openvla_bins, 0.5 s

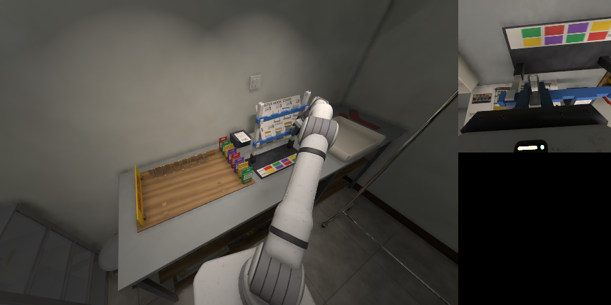R 407 -118 945, -15 52 84, -88 31 -35, 19. Base. Head -14 41. Camera 715, 0 -75 -66

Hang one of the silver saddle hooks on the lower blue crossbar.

128 136 135 128 128 128 0 128 128 128 128 128
